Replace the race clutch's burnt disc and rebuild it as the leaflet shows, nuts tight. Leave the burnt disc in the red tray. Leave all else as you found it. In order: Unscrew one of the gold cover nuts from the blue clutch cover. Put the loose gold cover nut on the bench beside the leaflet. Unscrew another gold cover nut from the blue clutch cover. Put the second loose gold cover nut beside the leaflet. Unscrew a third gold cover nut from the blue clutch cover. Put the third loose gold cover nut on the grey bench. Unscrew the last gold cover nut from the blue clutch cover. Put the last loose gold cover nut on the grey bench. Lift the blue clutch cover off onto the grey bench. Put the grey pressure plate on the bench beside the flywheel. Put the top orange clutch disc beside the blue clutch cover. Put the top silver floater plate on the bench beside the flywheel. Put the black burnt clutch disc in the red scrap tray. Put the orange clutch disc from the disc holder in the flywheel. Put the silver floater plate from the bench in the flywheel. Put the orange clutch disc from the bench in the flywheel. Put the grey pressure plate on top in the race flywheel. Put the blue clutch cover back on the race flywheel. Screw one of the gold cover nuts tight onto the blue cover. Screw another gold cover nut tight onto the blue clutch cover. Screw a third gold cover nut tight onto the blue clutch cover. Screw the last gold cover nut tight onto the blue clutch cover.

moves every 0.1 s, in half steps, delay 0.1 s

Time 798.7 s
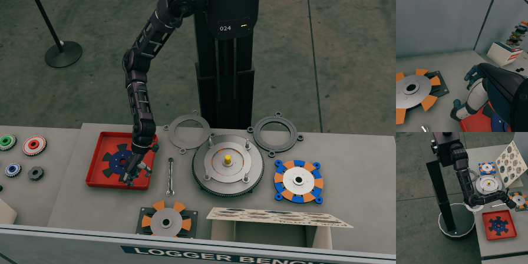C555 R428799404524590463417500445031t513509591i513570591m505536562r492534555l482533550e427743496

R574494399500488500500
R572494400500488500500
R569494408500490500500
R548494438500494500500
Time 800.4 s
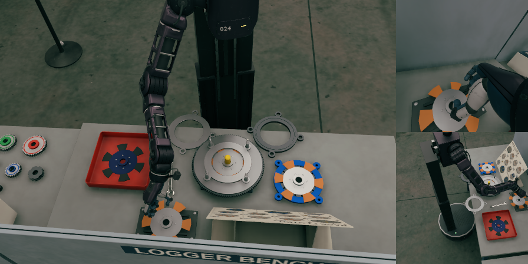C555 R445798379528590466422500438031t513509591i513570591m505536562r492534555l482533550e442744474

R503534501e496532500
R503548501e498548501
R501554502e502550499
R503552501e502548499
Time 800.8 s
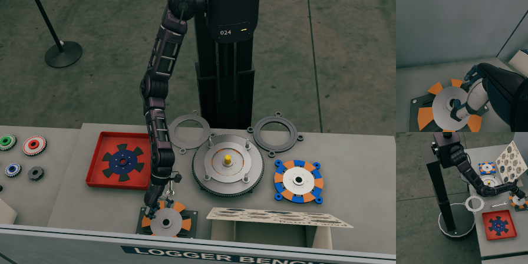C555 R446806379528590466422500438031t513509591i513570591m505536562r492534555l482533550e442751474

R503542501e496546501
R503522501e494534502
hold
hold
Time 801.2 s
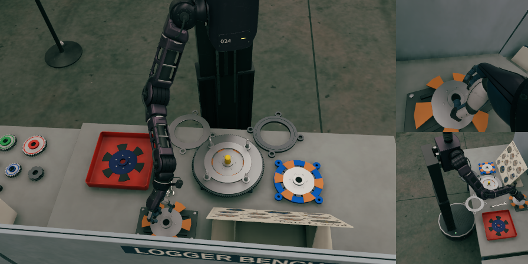C555 R446813379528590466422500438031t513509591i513570591m505536562r492534555l482533550e441758474

hold
hold
hold
R506518498
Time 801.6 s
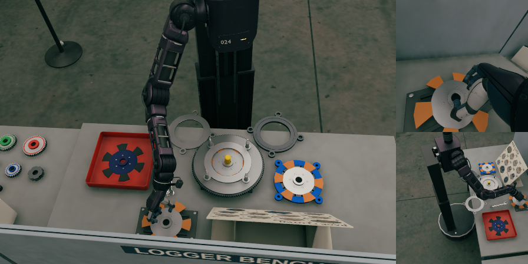C555 R446813379528590466422500438031t513509591i513570591m505536562r492534555l482533550e441758474

R510532494
R511528496
hold
hold
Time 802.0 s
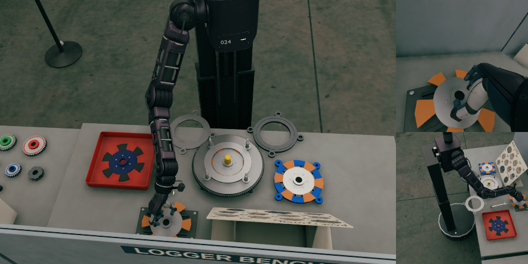C555 R447817378528590466422500438031t513509591i513570591m505536562r492534555l482533550e445758472

R501500502
hold
hold
R503498501
R503508501
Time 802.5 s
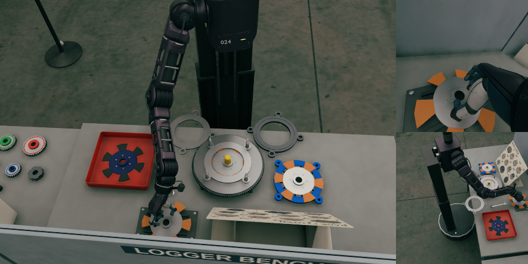C555 R447818378528590466422500438031t513509591i513570591m505536562r492534555l482533550e445758472

R503526501
R504534500
R504530500
R503520501
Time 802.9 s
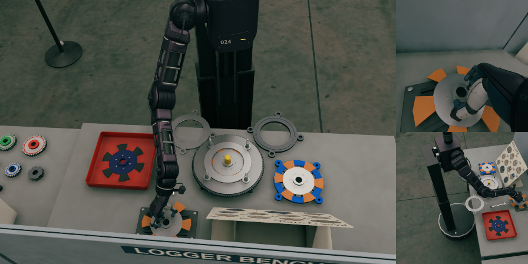C555 R447823378528590466422500437031t513509591i513570591m505536562r492534555l482533550e448759470

R501516502
R501512502
hold
hold
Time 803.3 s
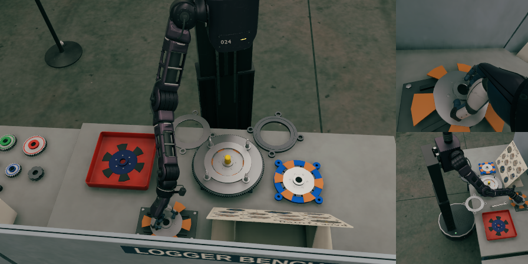C555 R447825378528590466422500437031t513509591i513570591m505536562r492534555l482533550e449758469

hold
Rt499503499i500495500
Rt500504499
Rt500505499
Rt500505500i500501500
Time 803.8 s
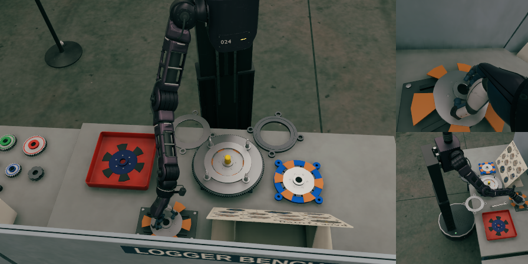C555 R447825378528590466422500437027t513512590i513566591m505536562r492534555l482533550e449758469

Rt500503500
Rt500509499i501490498m500500499r500500499
Rt501519495i503479492m500500497r500500498l500500498
Rt503526491i506472487l501500498
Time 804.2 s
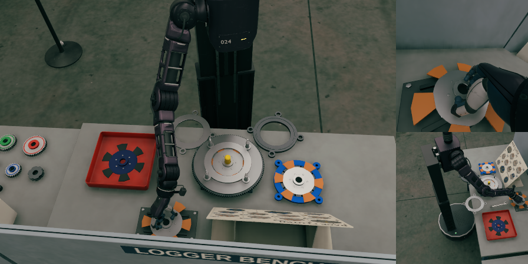C555 R447825378528590466422500438023t513515590i513565591m505536561r492534554l482533549e450758469

Ri505474487m500500497r500500498
Rt503527489i506473486m500500497r500500498l501501498
Rr500500498
Ri505473486m500500497r500500498l500500498
hold
Rm500500498r500500498l500500498
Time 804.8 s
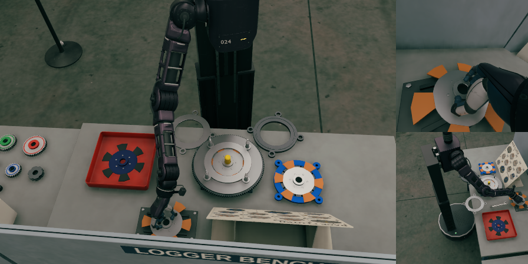C555 R447825378528590466422501437023t514516591i514565591m505537555r492534550l482534545e449758469

Rm500500498r500500498
hold
Rm500501498r500501498l500501498
R502498499
R502496499
R502492499
R502488499t501522491i504476489r499501499
